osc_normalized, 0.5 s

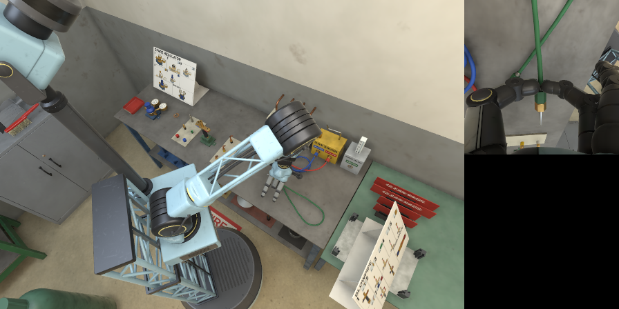R 531 156 81, -15 0 -99, -78 -61 12, 1, tips 0 -15 157, 30 95 176, 0 10 160, -30 108 170. Base. Camera 278 -404 1344, 6 55 -84, 94 -32 -15

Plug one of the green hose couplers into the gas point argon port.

[-0.199, -0.221, -0.288, -0.124, -0.105, 0.405, 1.00, 0.000, 0.000, 0.000, 0.000, 0.000, 0.000, 0.000, 0.000, 0.000, 0.000, 0.000, 0.000, 0.000, 0.000, 0.000]
